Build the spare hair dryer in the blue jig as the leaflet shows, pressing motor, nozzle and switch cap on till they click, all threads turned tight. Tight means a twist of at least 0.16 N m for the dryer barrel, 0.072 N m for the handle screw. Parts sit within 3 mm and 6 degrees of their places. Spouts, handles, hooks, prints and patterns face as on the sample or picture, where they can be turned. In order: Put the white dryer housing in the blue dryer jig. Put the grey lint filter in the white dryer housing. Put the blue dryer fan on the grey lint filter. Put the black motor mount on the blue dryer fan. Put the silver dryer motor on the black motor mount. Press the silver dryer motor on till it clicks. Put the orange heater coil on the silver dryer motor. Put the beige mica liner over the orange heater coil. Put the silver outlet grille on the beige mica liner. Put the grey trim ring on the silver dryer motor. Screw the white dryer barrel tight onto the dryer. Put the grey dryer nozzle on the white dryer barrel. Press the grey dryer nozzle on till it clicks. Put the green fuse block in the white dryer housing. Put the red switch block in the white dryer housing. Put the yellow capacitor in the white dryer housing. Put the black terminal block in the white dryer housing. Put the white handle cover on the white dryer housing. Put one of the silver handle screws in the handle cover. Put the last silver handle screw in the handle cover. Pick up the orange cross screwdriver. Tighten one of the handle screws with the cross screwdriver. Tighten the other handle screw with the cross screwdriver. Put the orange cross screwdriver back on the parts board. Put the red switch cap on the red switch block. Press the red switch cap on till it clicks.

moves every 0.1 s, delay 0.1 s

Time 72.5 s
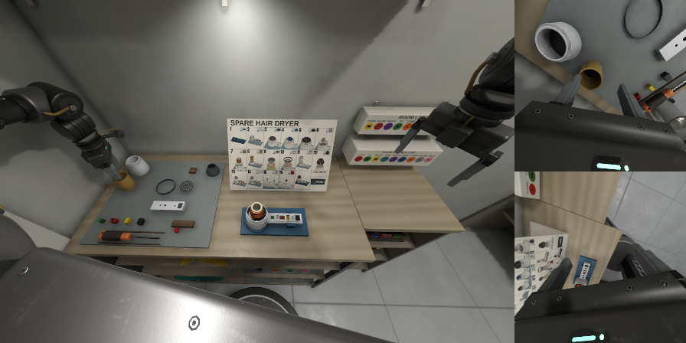C549 R597576321500600500553500415110e624491265 L359631358501600499550499414067e360541301

L496511503
hold
hold
hold
hold
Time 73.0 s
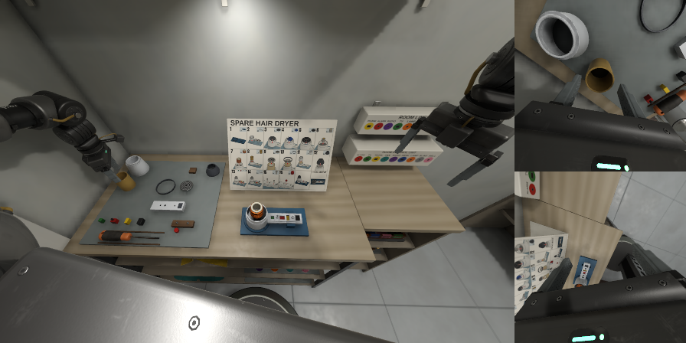C549 R597576321500600500553500415110e624491265 L356636360500600500550500413067e361543303

hold
L500504500
L501509501
L501516501e501513503
L500520500e500517502
L499518499
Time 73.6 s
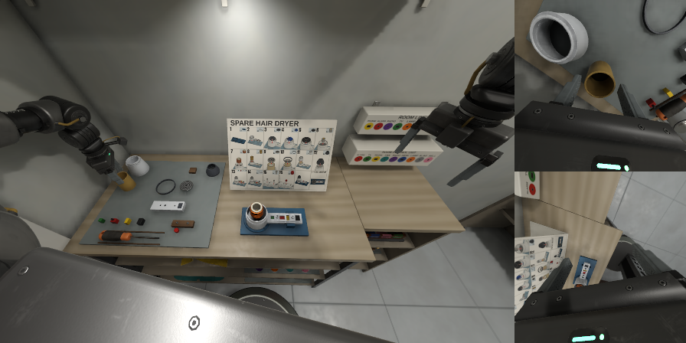C549 R597576321500600500553500415110e624491265 L356641360500600500550500413067e361546304

L500512500
L501506500
L500503500
hold
hold
